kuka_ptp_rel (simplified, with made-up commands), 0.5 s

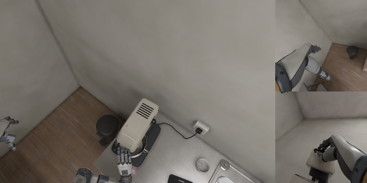R joints 29 -1 121 92 100 -115 -90, 269 -431 1193, 99 -14 2, -1 3 100, 6, tips 16 40 123, 21 62 127, 4 58 126, -12 52 122, -28 61 110. L joints 144 17 -91 89 106 -94 73, 383 -12 1500, 0 0 -100, -100 0 0, 96, tips 15 12 123, 21 -106 124, 4 -106 125, -13 -107 122, -28 -104 102. Torso joints 805. Camera 29 -462 2289, 47 -13 -87, -26 -97 1

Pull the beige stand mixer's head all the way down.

R: PTP_REL {A1 -1.24, A2 -0.30, A3 1.20, A4 1.20, A5 1.90, A6 -0.69, A7 1.94}
R: GRIP(8.1)
R: SET_thumb({thumb_x -0.3, thumb_y -2.3, thumb_z 0.2})
R: SET_index({index_x 0.7, index_y 14.5, index_z 3.3})
R: SET_middle({middle_x -0.5, middle_y 5.8, middle_z 1.3})
R: SET_ring({ring_x 0.0, ring_y 3.2, ring_z 0.1})
R: SET_little({little_x -0.5, little_y 8.5, little_z 1.4})
L: PTP_REL {A1 0.21, A2 0.29, A3 0.14, A4 0.43, A5 0.13, A6 -0.10, A7 0.21}
